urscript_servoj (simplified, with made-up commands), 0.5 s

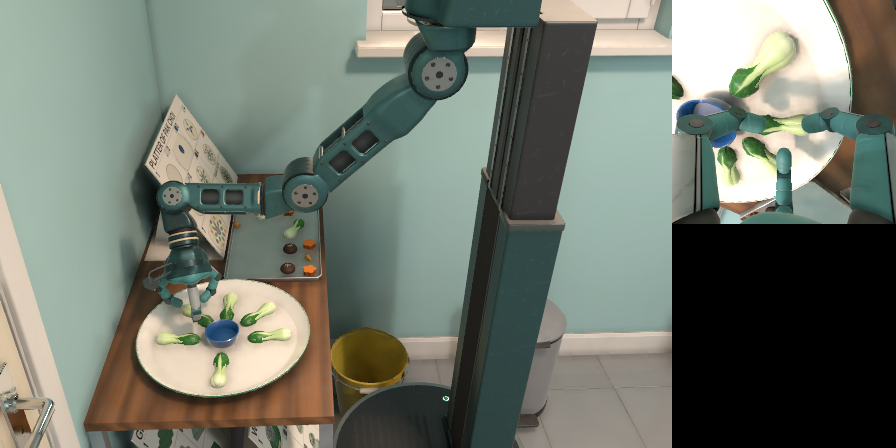R joints 1 38 53 39 -102 76, 560 62 35, 1 0 -100, 31 -95 0, 44, tips 0 -30 136, 26 15 136, -26 15 136. Torso joints 690. Base. Camera 300 1148 935, -3 -84 -54, -100 3 1
servoj([0.0124, 0.6623, 0.9247, 0.6739, -1.7852, 1.3234])
rq_move(180)
set_thumb([0.000, -0.030, 0.136])
set_index([0.026, 0.015, 0.136])
set_middle([-0.026, 0.015, 0.136])
set_torso([0.690])
set_base([0.000, 0.000, 0.0000])

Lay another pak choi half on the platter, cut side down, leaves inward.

servoj([0.2252, 0.4198, 1.4664, 0.7404, -1.9384, 1.5410])
rq_move(173)
set_thumb([0.000, -0.032, 0.136])
set_index([0.028, 0.016, 0.136])
set_middle([-0.028, 0.016, 0.136])
set_base([0.000, 0.000, 0.0002])
